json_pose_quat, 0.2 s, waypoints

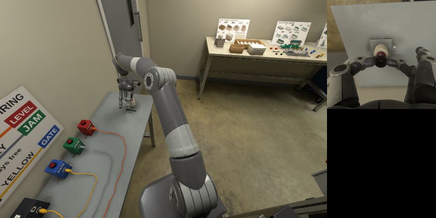R 771 65 103, -1 0 -100, -80 60 0, 26, tips 0 -27 158, 30 99 175, 0 22 160, -30 100 175. Base. Camera 13 125 750, 63 -27 -73, -40 -92 0
{"arm": {"position": [0.771, 0.065, 0.103], "rotation": [0.003, 0.445, -0.896, 0.000], "gripper": 0.026, "thumb": [0.000, -0.027, 0.158], "index": [0.030, 0.099, 0.175], "middle": [0.000, 0.022, 0.160], "ring": [-0.030, 0.100, 0.175]}, "base": [0.000, 0.000, 0.000]}

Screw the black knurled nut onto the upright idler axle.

{"arm": {"position": [0.771, 0.066, 0.097], "rotation": [0.001, 0.444, -0.896, 0.001], "gripper": 0.011, "thumb": [0.000, -0.021, 0.155], "middle": [0.000, 0.012, 0.156]}, "base": [0.001, 0.000, 0.000]}
